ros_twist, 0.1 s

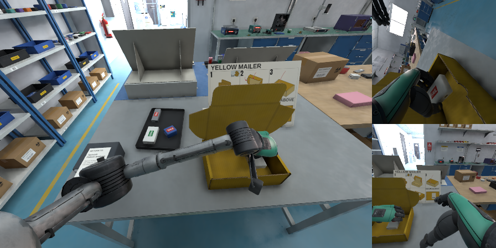R 361 -415 261, 25 56 -79, 97 -20 16, 96, tips 15 -12 123, 21 106 124, 4 106 125, -13 107 122, -28 104 102. L 452 -192 69, 46 2 -89, -15 99 -6, 46, tips 13 -16 124, 21 -77 125, 4 -78 125, -13 -73 121, -28 -72 109. Base. Head 6 35. Camera 146 8 475, 73 8 -67, 10 -99 -1

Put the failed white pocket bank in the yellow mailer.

right_twist: {linear: {x: 0.000, y: 0.000, z: 0.000}, angular: {x: 0.00, y: 0.00, z: 0.00}}
right_gripper: {position: 0.096}
right_thumb: {thumb_x: 0.000, thumb_y: 0.000, thumb_z: 0.000}
right_index: {index_x: 0.000, index_y: 0.000, index_z: 0.000}
right_middle: {middle_x: 0.000, middle_y: 0.000, middle_z: 0.000}
right_ring: {ring_x: 0.000, ring_y: 0.000, ring_z: 0.000}
right_little: {little_x: 0.000, little_y: 0.000, little_z: 0.000}
left_twist: {linear: {x: 0.002, y: -0.005, z: -0.120}, angular: {x: 0.00, y: 0.00, z: 0.00}}
left_gripper: {position: 0.032}
left_thumb: {thumb_x: 0.000, thumb_y: 0.000, thumb_z: 0.000}
left_index: {index_x: 0.000, index_y: 0.000, index_z: 0.000}
left_middle: {middle_x: 0.000, middle_y: 0.000, middle_z: 0.000}
left_ring: {ring_x: 0.000, ring_y: 0.000, ring_z: 0.000}
left_little: {little_x: 0.000, little_y: 0.000, little_z: 0.000}
cmd_vel: {linear: {x: 0.000, y: 0.000}, angular: {z: 0.00}}
head: {pan: 0.00, tilt: 0.00}
